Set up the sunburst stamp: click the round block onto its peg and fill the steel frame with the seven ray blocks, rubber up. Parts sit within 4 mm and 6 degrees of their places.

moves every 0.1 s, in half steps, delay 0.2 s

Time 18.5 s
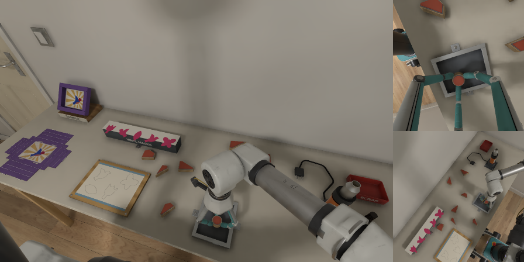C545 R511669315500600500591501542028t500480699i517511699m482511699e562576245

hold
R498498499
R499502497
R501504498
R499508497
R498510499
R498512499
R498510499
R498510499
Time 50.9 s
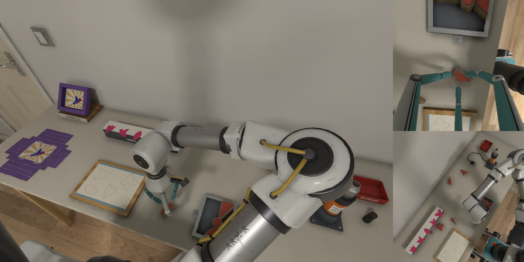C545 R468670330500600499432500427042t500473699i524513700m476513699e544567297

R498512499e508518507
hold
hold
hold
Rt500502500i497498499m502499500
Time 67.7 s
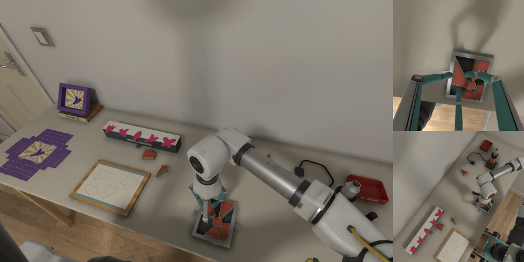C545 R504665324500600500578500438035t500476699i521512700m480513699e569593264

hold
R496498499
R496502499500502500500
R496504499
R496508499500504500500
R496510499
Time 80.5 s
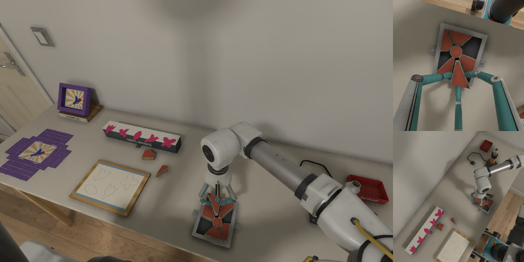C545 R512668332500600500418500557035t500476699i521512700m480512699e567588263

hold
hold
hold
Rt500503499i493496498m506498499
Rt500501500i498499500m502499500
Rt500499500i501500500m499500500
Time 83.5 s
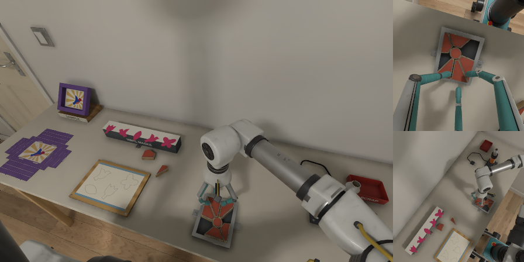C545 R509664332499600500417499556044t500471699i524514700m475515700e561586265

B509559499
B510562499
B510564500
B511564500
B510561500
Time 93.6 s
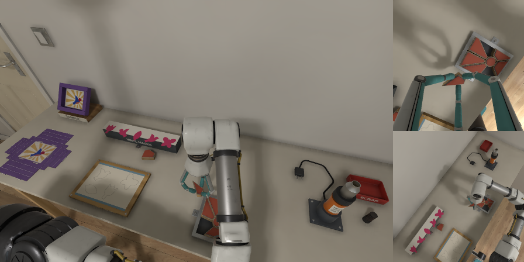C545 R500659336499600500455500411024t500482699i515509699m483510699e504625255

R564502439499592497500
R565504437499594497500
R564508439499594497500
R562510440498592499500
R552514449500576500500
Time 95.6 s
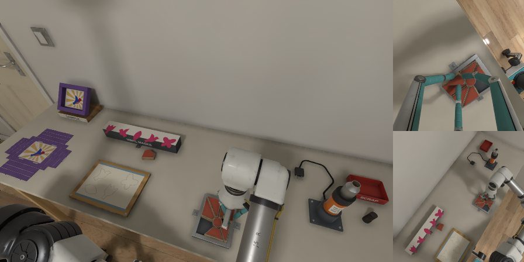C545 R522665316500600500400500494024t500482699i515509699m483510699e497629238

R495508502
R494508500
R494510498i494497499m508495497
R493508497
R493506497
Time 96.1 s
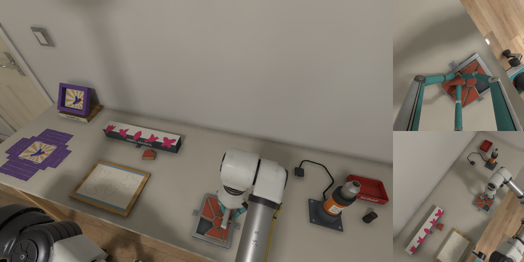C545 R521668317500600500400500492024t500482699i515509699m483510699e497630238

R493504497
hold
hold
hold
hold
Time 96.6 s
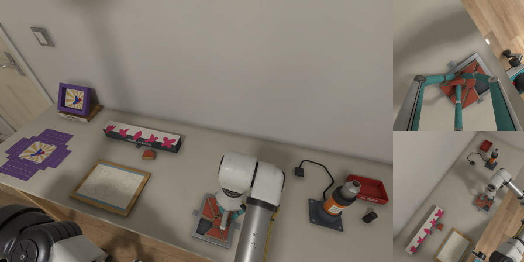C545 R520669317500600500400500492024t500482699i515508700m483510699e497630237

Rt500504499i494498498
Rt500502500i497499499m504498499
Rt500499500i501500500m500501500
Rm499501500
Rt500499500i502501500m499501500
Rt500498500m498501500
Rt500498500i502502500m498501500
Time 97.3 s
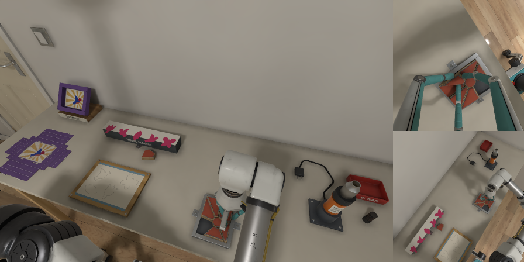C545 R520669317500600500400500492027t500480699i516509699m482510699e497630237

Ri502502500m498501500
Rm498501500
Ri502501501
hold
hold
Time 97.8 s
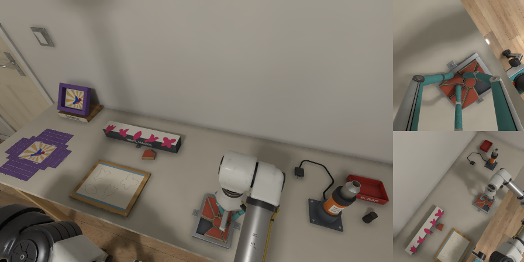C545 R520669317500600500400500492031t500478699i518510699m480511699e497630237

Rm501499500
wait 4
R498494499t500495500i509505500m496503500
R495488502500498500500t500489500i515509500m491506500
R482476508500490500500t500489500i515509500m491506500
R466468517502478501500i505503500
R445466530503462499500i499499500
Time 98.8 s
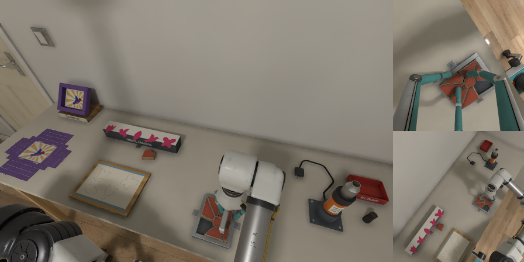C545 R520668317500600500400500491054t500468699i532518700m472516699e497630238

R431470540504448500500i497498500
R419476548504440500500
R416480551504438500500
R416484551504436500500
R417486554505436498500
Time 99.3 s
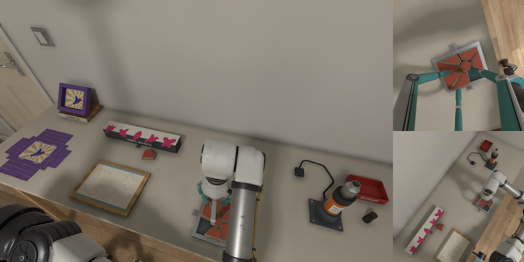C545 R506662325500600502410501457056t500466699i530517700m470517699e500627243

R419490555505436498500
R420492557505438498500
R422494558505438498500
R422494558505438498500
R423494561505436498500
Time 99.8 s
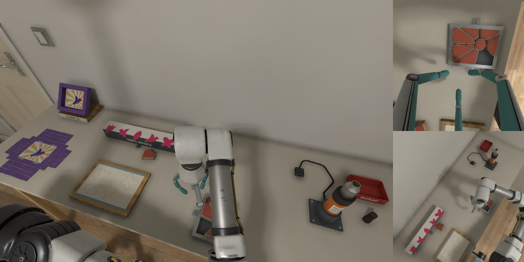C545 R490661337500600505438504422056t500466699i530517700m470517699e504622253

R423496561503436497500
R425496561503436497500e515468566
R425498561504438495500e510468568
R426498564506438496500e510468570
R429496567506438496500e506462573
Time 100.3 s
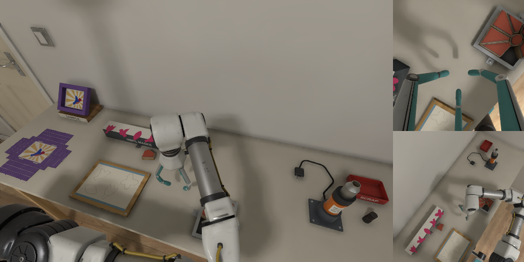C545 R473661352500600508483508402056t500466699i530517700m470517699e507615267

R429496567506436496500e503462576
R431496568504436495500e499462581
R431498568505438493500e496466584
R433498569505438493500e493468585
R434498571507438494500e489470586
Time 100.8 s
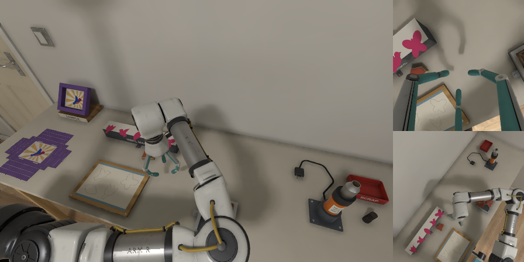C545 R459660366500599511529510405056t500466699i530517700m470517699e508606284

R436496572505436493500e486472582
R437498574505438493500e482474585
R437498574505438491500e479472584
R439506575505438491500e474464578
R442512572505442491500e473470571
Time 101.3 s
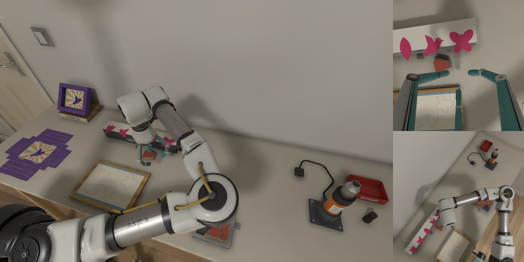C545 R448660380500599513565510424056t500466699i530517700m470517699e504599303

R455522556505454493500e478484558
R469530537504468495500e490506537
R484528520
R493518508
hold
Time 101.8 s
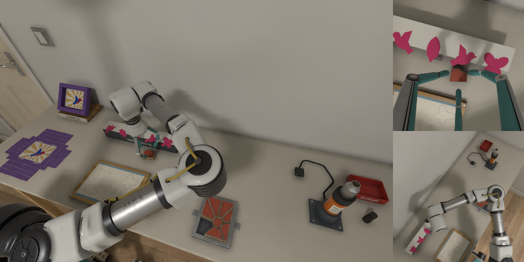C545 R439665391500599515585508448056t500466699i530517700m470517699e500595315

hold
hold
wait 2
R496502500t500502500i498499500m501499500
R495506502t500506499i492495498m507496499e497494501
R492516503t500501500i498499500m501499500e497490501
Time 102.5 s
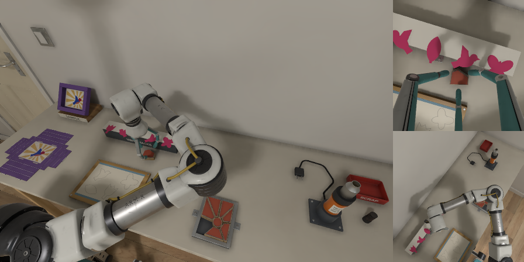C545 R439666392500599516585508449056t500466699i530517700m470517699e500596315

R492522503e498490499
R494530500e499500502
R496530500e501508503
R496522499e504514501
R498514499e504514500
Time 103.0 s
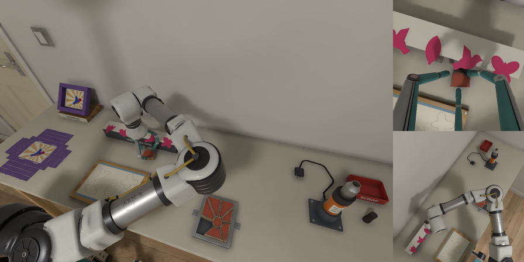C545 R438671392500599516585508448052t500468699i528516700m472516699e499594316

Re503508499
R498500499
hold
hold
hold
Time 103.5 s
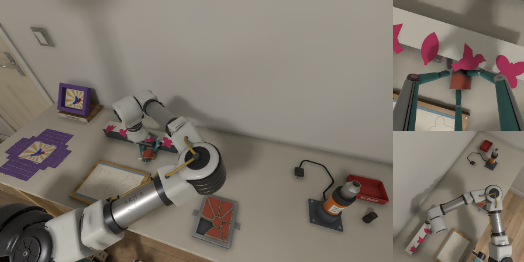C545 R438674392500599516585508449052t500468699i528516700m472516699e499595317

hold
Rt500504500i495498500m504498500
hold
Rt500504500i496497500
Rt500504500i500499500m499500500
Rt500504500
Rt500501500i497499499m502499500
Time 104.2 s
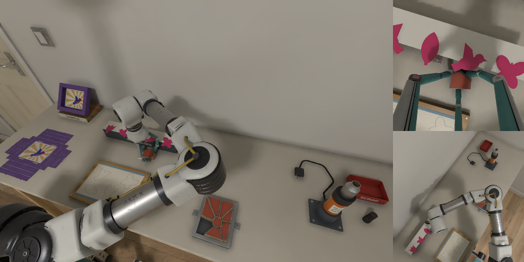C545 R438674392500599516585508449045t500472699i525514700m474515699e499595317

Rt500503499i491495498m510495498
Rt500504498i490495497m509495498
Rt500505499m509496498
Ri491496498
hold
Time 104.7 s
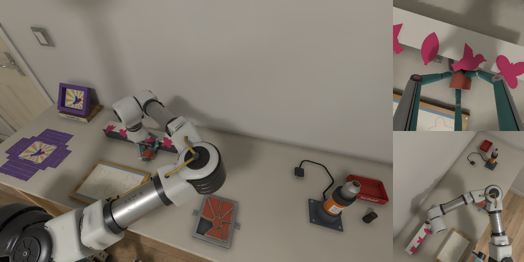C545 R438674392500599516585508449041t500475699i523512699m474514699e499595317

hold
R498492499
R499484497
R500466496
R504450491500504500500
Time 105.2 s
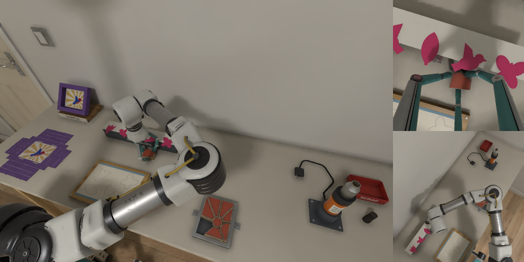C545 R438673392500599516585508449041t500475699i523512699m474514699e499594317

R513442477500514500500
R528442461500526500500
R541456443500536500500
R549470433500544500500e525520428
R551482428500548500500e525526424
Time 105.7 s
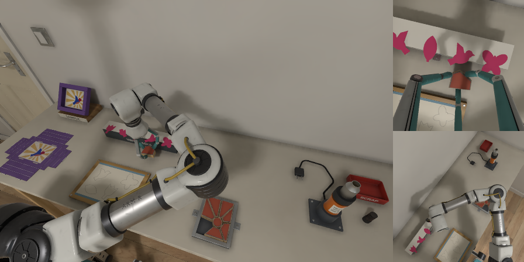C545 R443663387501599516579509439041t500475699i523512699m474514699e501591309

R554488426498548499500e523528423
R555488425498548499500e520528420
R554490426498548499500e520536420
R554492426500550500500
R554492426500550500500
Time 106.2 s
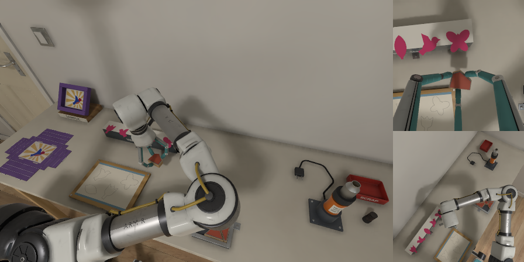C545 R455660372506599514554509416041t500475699i523513699m474514699e505597293

R554494426498548499500
R554494426498548499500
R553496428498548499500
R554496426498548499500
R554498426499548497500
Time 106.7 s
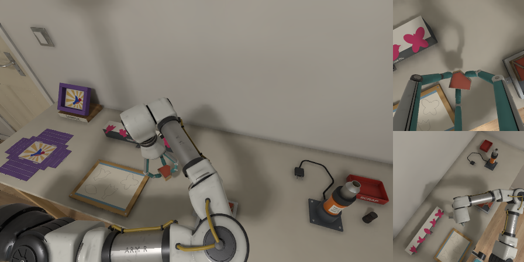C545 R468660356511599511518509402041t500475699i523513699m474514699e508606277

R554498426499550497500
R553498428498550499500
R555498429498550499500
R554500426498548499500
R553502428498548499500
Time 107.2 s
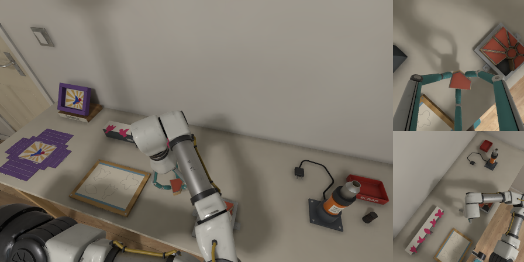C545 R480660340514599506482508402041t500475699i523513699m474514699e507617263

R549502433500544500500
R546502441501540498500
R544502440499540497500
R548502437499542497500
R552504432498544499500
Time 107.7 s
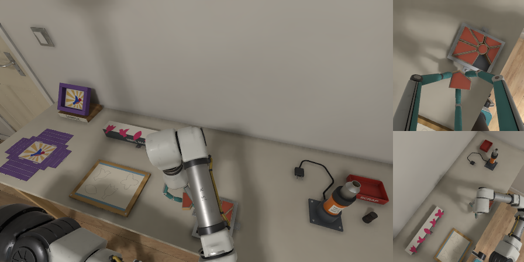C545 R490661328515599502456509411041t500475699i523512699m474514699e503626250

R554506431498546499500e464492422
R548510437498542499500e466496431
R535516453499532497500e473496449
R520518471501520498500
R509516486
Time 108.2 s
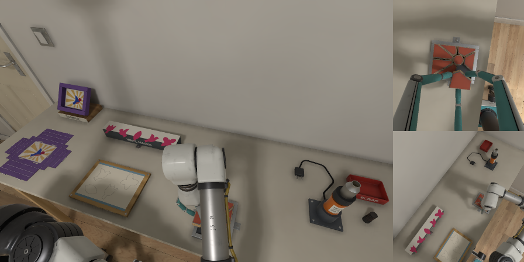C545 R501663315515599497431508428041t500475699i523512699m474514699e496625236

R500510494
R499504497i491497498m510497498
hold
hold
hold
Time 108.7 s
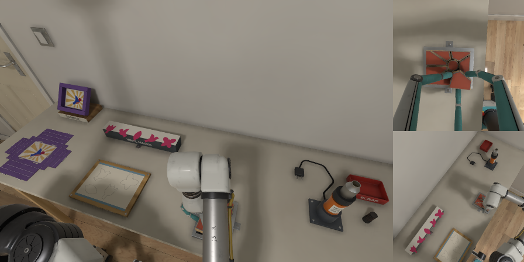C545 R502666313515599496428509431041t500475699i523513699m475514699e495626233

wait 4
R494498498500496500500
R492500499500492500500
R492502499500488500500
R492504499500488500500
R492504499500490500500
R494506500500492500500e497514497
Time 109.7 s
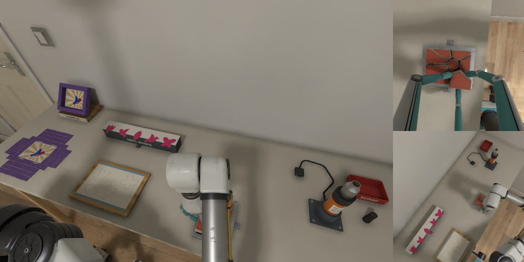C545 R501667313515599497432508427041t500475699i523513699m475514699e494626232

R494508498e496516494
R498508499e497516497
R500508500
R504504501
R504504501
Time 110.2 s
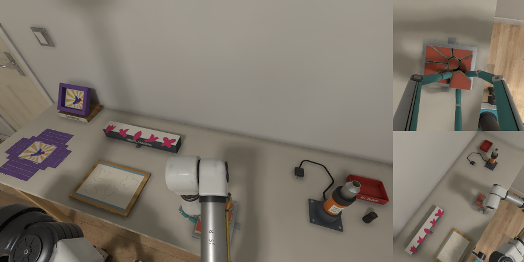C545 R501669313515599498435508424041t500475699i523513699m475514699e494629232

hold
hold
R498498499
hold
hold
hold
R498498499
R500498500
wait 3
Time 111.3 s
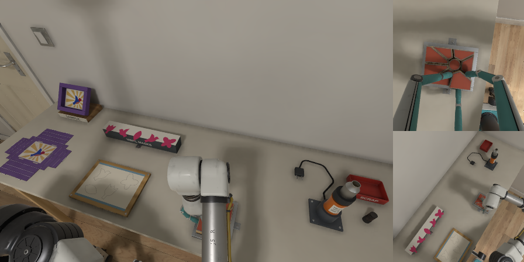C545 R502669314515599497435508425041t500475699i523513699m474514699e494629232

hold
R500498500
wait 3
Rt500502500i495498499m505498499
Rt500499500i500499500m500499500
Ri501500500m499500500
Rt500498500i502501500m499501500
Rt500498500i502501500m499501500
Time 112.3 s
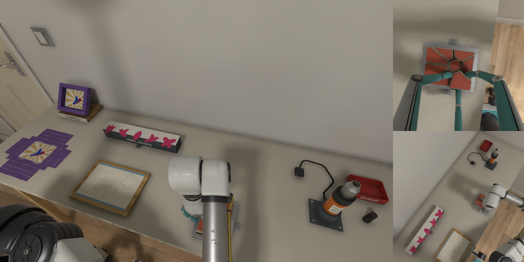C545 R502669314515599497435508425043t500474699i523514699m473515700e494629232

Rt500497500i503502500m498502500
Ri504502500
Rm500500499
Ri503502501m502499500
hold
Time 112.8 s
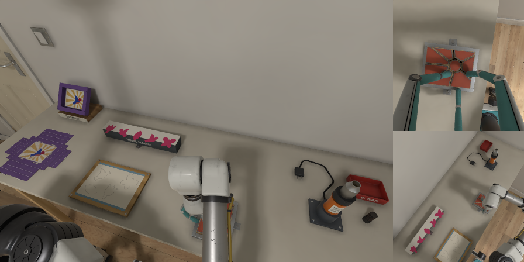C545 R502670314515599498435508425050t500471699i527516699m471516699e494629232

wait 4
R498492499
R498484499
R498462499t500498500
R496438499i499500500e508470512
R496414499t500498500e507442503
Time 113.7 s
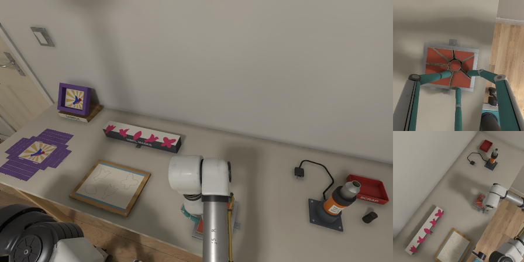C545 R503666314515599498435508425050t500470699i528517700m472516700e495628233

R496424499e504438500
R498450499
R497478501
hold
hold
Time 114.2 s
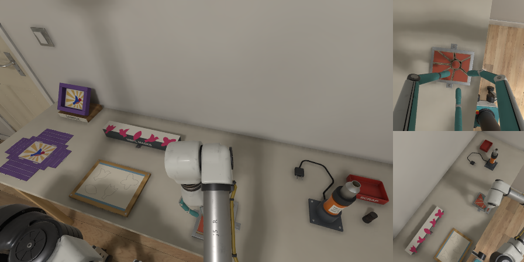C545 R503655314515599498435508425051t500468699i528517700m473516700e496620234

hold
R500496500503500497500t500497501i502501500m498502500
R504492501504500495500t500491501i507504500m493505500
R514484503508500486500t500487500i512506500m488507500
R523476507511498476500t500489500e496516494
R531470510515498467500m494503500e495524496
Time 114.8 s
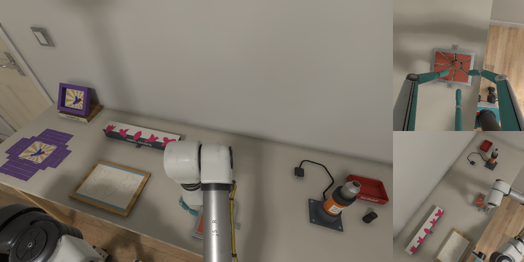C545 R504655314518598500435512425068t500459700i534520700m466520700e496620234

R536466512517498461500t500498500e494528493
R540464513518498460500
R542462514518498458500
R543464512518498458500
R542464514518498458500
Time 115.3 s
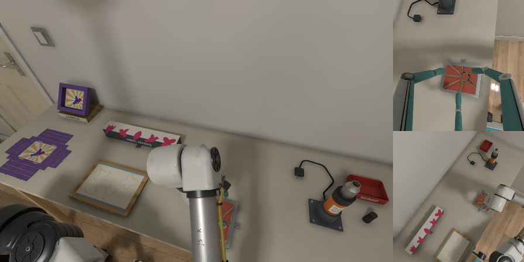C545 R513648318542590511442536427079t500453700i540523700m460523700e495624233

R542466514518498458500
R542466514518498460500e479526471
R540466513517498461500e480536473
R536470512515498465500e480532475
R525476507513498473500e481524482
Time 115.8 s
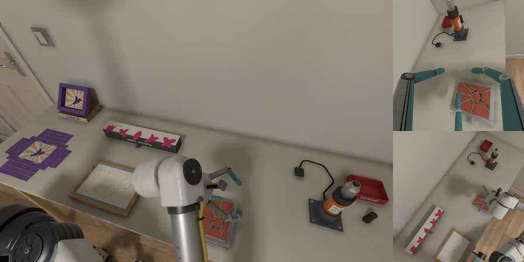C545 R525639322568570523459562433080t500453700i540523700m460523700e491628228

R516484504509500482500
hold
hold
hold
hold
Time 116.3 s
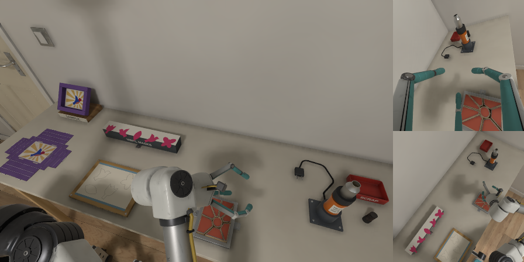C545 R529637323574561526466569436080t500453700i540523700m460523700e489631226

hold
hold
hold
hold
hold
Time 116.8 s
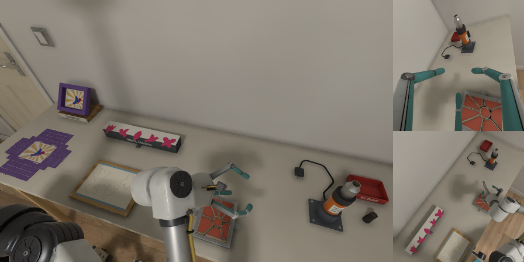C545 R529637323574561527466569436080t500453700i540523700m460523700e489631226

hold
hold
hold
hold
hold
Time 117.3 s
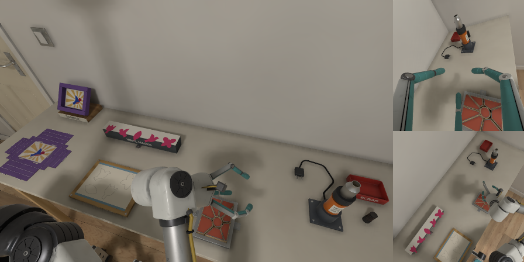C545 R529637323574561527466569436080t500453700i540523700m460523700e489631226

done
